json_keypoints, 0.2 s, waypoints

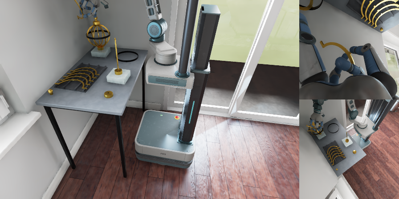R 652 -98 1145, 59 29 -75, 9 90 42, 84, tips 0 -126 136, 15 0 157, 0 -23 99, -15 0 157. Base. Camera -44 1116 1457, 14 -77 -62, -98 -20 2
{"arm": {"points": [581.6, -133.4, 1235.1, 647.7, -144.9, 1122.9, 657.2, -51.4, 1166.8], "thumb": [0.0, -126.2, 135.8], "index": [15.4, 0.0, 156.7], "middle": [0.0, -23.5, 98.6], "ring": [-15.4, 0.0, 156.8]}, "base": [0.0, 0.0, 0.000]}

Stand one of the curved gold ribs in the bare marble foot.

{"arm": {"points": [581.3, -133.6, 1235.2, 647.6, -145.1, 1123.1, 656.9, -51.5, 1167.1], "thumb": [0.0, -126.3, 135.7], "index": [2.2, 0.0, 149.5], "middle": [0.0, -23.5, 99.1], "ring": [-2.1, 0.0, 149.5]}, "base": [-11.7, -0.1, 0.012]}
